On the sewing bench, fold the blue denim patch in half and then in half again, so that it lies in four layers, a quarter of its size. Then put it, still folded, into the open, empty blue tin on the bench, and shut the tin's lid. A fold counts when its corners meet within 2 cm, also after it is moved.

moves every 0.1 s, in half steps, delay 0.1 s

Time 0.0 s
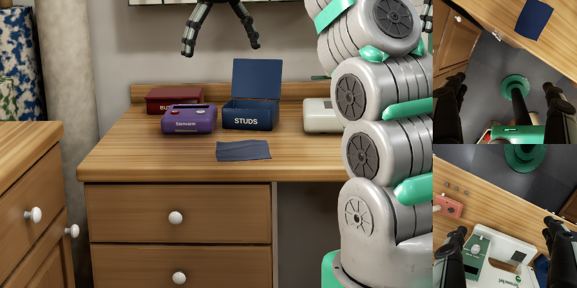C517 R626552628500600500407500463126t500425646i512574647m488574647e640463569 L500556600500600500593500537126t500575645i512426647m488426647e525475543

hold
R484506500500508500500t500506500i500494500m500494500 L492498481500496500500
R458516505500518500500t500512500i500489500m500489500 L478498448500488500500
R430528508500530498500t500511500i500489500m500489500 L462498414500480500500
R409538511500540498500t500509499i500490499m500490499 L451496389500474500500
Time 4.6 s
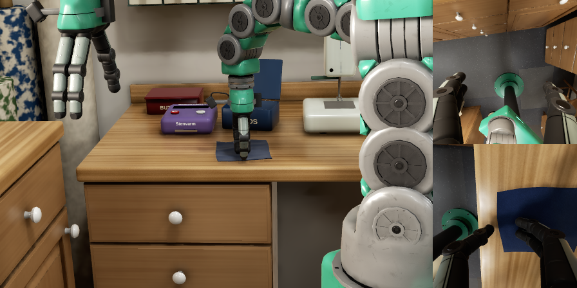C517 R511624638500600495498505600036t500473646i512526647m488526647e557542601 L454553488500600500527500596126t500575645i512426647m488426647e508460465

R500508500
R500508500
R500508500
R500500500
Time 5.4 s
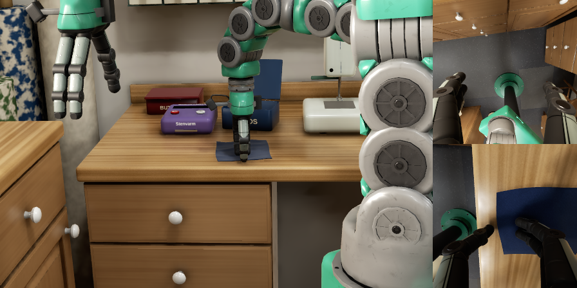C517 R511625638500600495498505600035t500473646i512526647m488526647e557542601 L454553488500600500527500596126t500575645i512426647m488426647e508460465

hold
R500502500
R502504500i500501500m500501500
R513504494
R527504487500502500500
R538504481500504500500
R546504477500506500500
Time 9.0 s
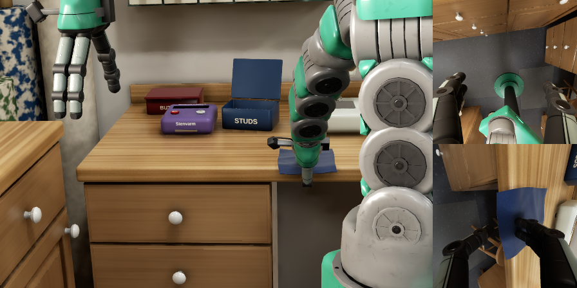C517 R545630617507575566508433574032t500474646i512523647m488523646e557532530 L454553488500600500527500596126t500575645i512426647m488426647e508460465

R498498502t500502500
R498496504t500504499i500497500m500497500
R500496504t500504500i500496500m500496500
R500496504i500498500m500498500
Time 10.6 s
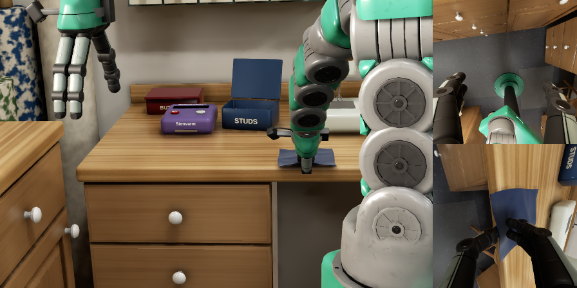C517 R546626619507575566508434574000t500492645i512508647m488508647e557529532 L454553488500600500527500596126t500575645i512426647m488426647e508460465

Rt500505500i500494500m500495500
Rt500506499i500493499m500494499
Rt500504498i500496498m500497499
R500498502498500500500t500508496i500492496m500494497
R501488508488500501500t500510496i500491496m500493497
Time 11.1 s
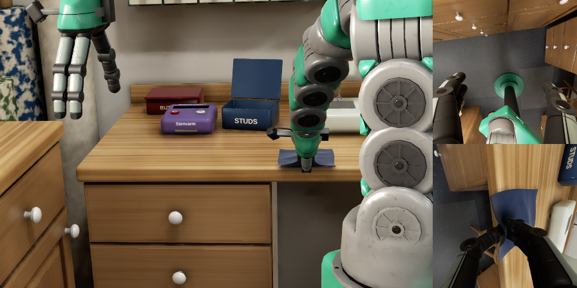C517 R546626619507575566508433574000t500493647i512506648m488505648e557529532 L454553488500600500527500596126t500575645i512426647m488426647e508460465

R500476516476500503500t500509496
R501468524466500506500i500492497m500494498
R504464532458498505500t500508497
R504466538454500505500i500493497m500495498e565430643
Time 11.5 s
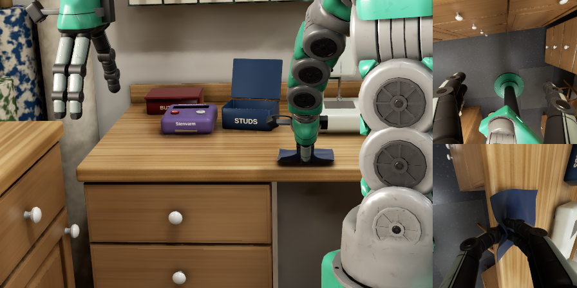C517 R546621622505586551509449585000t500493647i512506648m488505647e564512554 L454553488500600500527500596126t500575645i512426647m488426647e508460464

R501466544451500508500t500507497e567454643
R503472546448500506500
R506478552448498506500
R508482549455498507500
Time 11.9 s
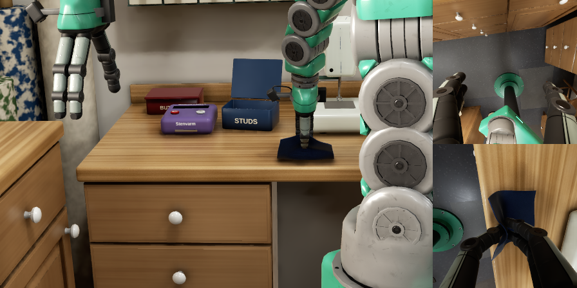C517 R546616629503598522511478597000t500493647i512506648m488505647e574506577 L454552487500600500527500596126t500575645i512426647m488426647e508460464

R507490541464500506500
R503494526478500503500
R501498512
R500500502498500500500m500496498
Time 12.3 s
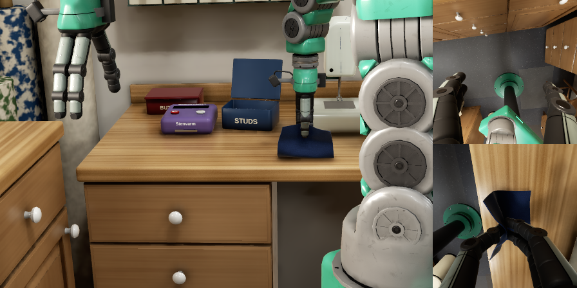C517 R547613637499600495510505599000t500493647i512506648m488505647e582511598 L454553488500600500527500596126t500575645i512426647m488426647e508460465

hold
R498500500
hold
R502500514496498500500
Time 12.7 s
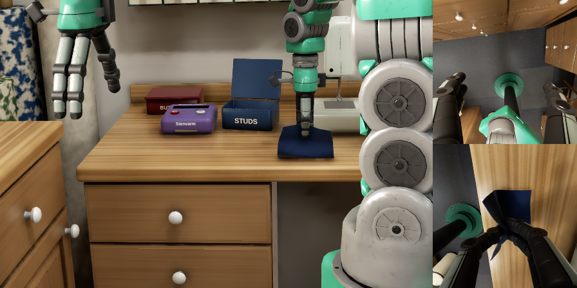C517 R547613637499600495510505599000t500493647i512506648m488505647e582511598 L454553488500600500527500596126t500575645i512426647m488426647e508460465

R505500530492496501500
R509504545486496502500
R510510551480494500500
R510520549478496501500
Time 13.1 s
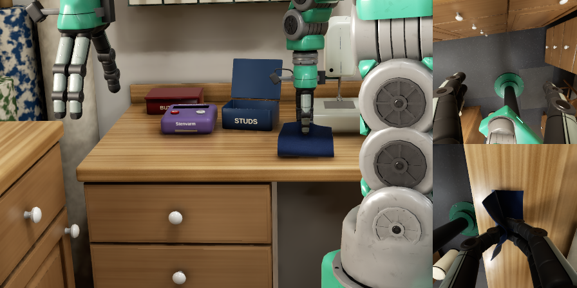C517 R549613645499599485507515599000t500493647i512506648m488505647e583519608 L454553488500600500527500596126t500575645i512426647m488426647e508460465

R507532539480498502500e508588568
R504540530482500502500
R504542518488500501500
R501538508t500506497i500494497
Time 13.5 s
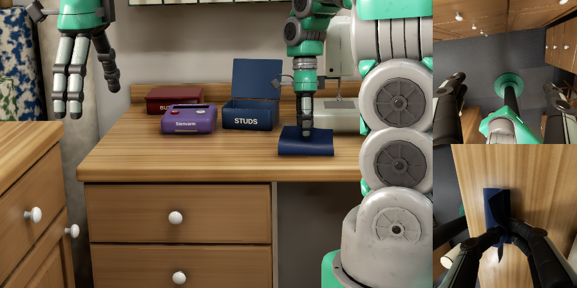C517 R549619651498596473506527596000t500493647i512506648m488505647e584533618 L454553487500600500527500596126t500575645i512426647m488426647e508460465

R501518510t500500498i500500498m500502499
R501506510t500488499i500511499m500513500
R501500508t500481499i500518499m500518499
R501500508t500482500i500518500m500518500
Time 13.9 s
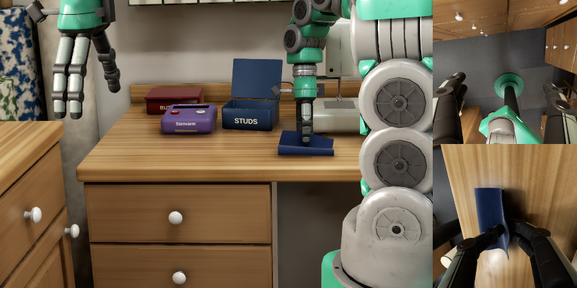C517 R550623653498596473506527596005t500488646i512510647m488511647e584539621 L454553488500600500527500596126t500575645i512426647m488426647e508460465

R501498508t500489500i500512500m500512500
R501498508
R501496508
R501494508
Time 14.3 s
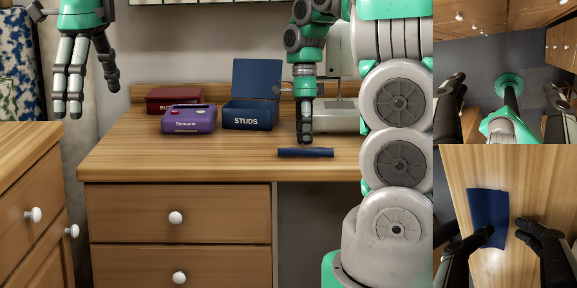C517 R550623655498596473506527596034t500473646i512525647m488525647e584542622 L454553488500600500527500596126t500575645i512426647m488426647e508460465

R500478504508500499500
R500464498516500498500
R504462483518500498500
R510474467514500498500
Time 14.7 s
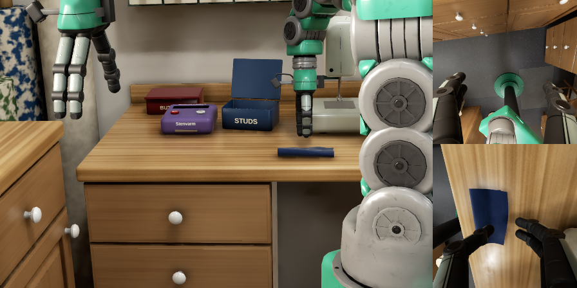C517 R550618655499598479506521598035t500473646i512526647m488526647e584535619 L454553488500600500527500596126t500575645i512426647m488426647e508460465

R513482456512500499500e501424443
R518488444512500499500e507430437
R519498425510500499500
R524500417508500499500 L500500500
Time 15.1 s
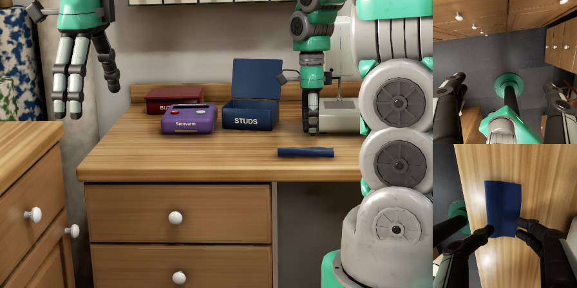C517 R554615643499599489507511599035t500473646i512526647m488526647e587515605 L454553488500600500527500596126t500575645i512426647m488426647e508460465

R525500421508498499500
R521498435508498499500 L500500500
R514500452
R507498475 L500500500
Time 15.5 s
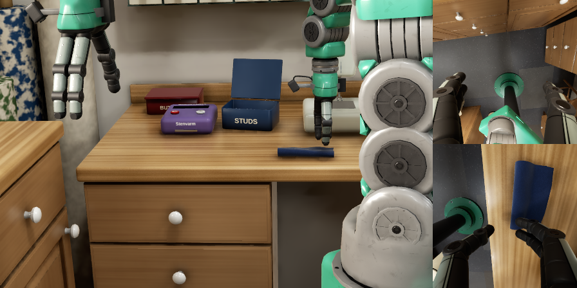C517 R558614630499600495506505600035t500473646i512526647m488526647e590505594 L454552488500600500527500596126t500575645i512426647m488426647e508460465

R503502490500502498500
hold
hold
hold
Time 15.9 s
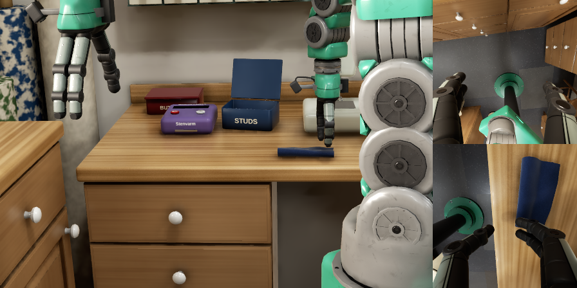C517 R559615628500600495507505600035t500473646i512526647m488526647e590505594 L454553487500600500527500596126t500575645i512426647m488426647e508460465

hold
R481502506
R459504513500504500500
R443508515498508500500
R436506520500508500500
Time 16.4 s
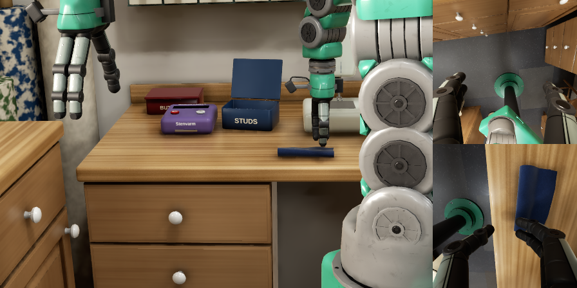C517 R553615630500600495508505599035t500473646i512526647m488526647e585508595 L454553487500600500527500596126t500575645i512426647m488426647e508460465

R432506522500508502500
R434510518500508502500
R453522514500506500500
R471530509
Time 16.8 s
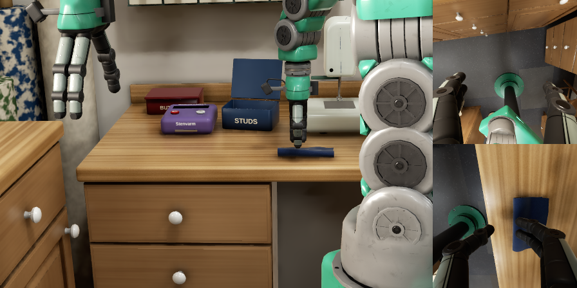C517 R541617633499600494514506599035t500473646i512526647m488526647e577514596 L454553487500600500527500596126t500575645i512426647m488426647e508460465

R490532501500502500500
R498522498
R500512498
R500508496
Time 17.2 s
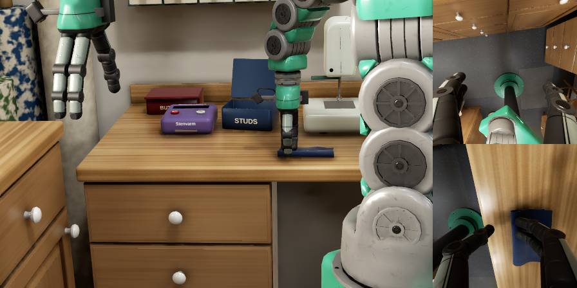C517 R537622634500600494515506599035t500473646i512526647m488526647e573519598 L454553487500600500527500596126t500575645i512426647m488426647e508460465

R497504494
R497502490
R499502490
R499502490
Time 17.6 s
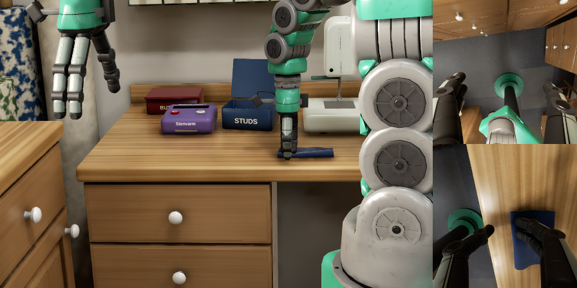C517 R537624632499600494515506599035t500473646i512526647m488526647e573519597 L454553487500600500527500596126t500575645i512426647m488426647e508460465

R499508494
R500514498
R500512500
R500504500
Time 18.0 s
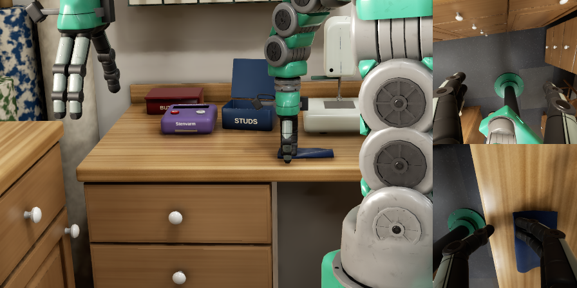C517 R537625632499600494515506599035t500473646i512525646m488525646e573520596 L454553487500600500527500596126t500575645i512426647m488426647e508460465

R500490498
R504476500i500501500m500501500
R520470498i500501500
R540476495
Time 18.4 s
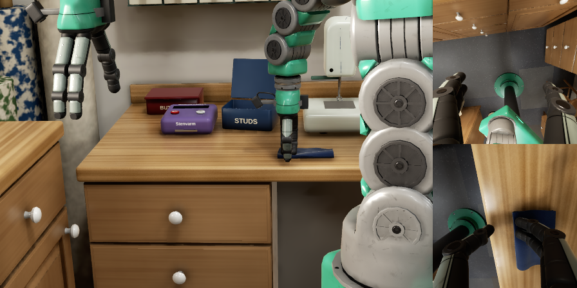C517 R537622631499600495515505599035t500473646i512526646m488526647e574517596 L454553487500600500527500596126t500575645i512426647m488426647e508460465

R550488494
R547500492
R530514496
R510526501
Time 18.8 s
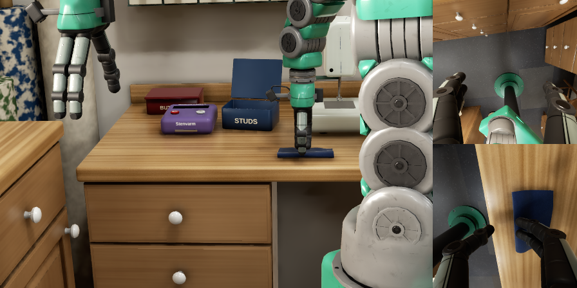C517 R547620630499600495515506599036t500473646i512526646m488526647e581513596 L454553487500600500527500596126t500575645i512426647m488426647e508460465

R502530500
R500524500
R500514500
R500504500
